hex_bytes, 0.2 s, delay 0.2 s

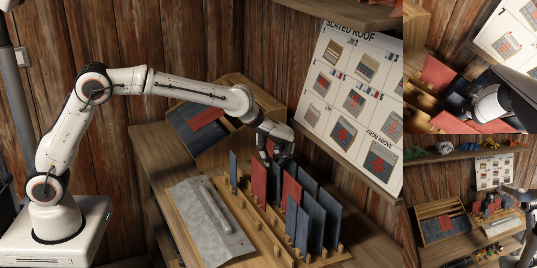R 207 760 1245, 0 100 1, 95 0 32, 4, tips 22 51 176, 34 76 178, 9 77 178, -14 57 94, -30 55 84. Base. Camera 928, -2 46 89, 100 4 0

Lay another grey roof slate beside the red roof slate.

800804743800800800FFF80782A7EC7FB7D57F17F87D67EA8017FE7E080280E7E1800800800
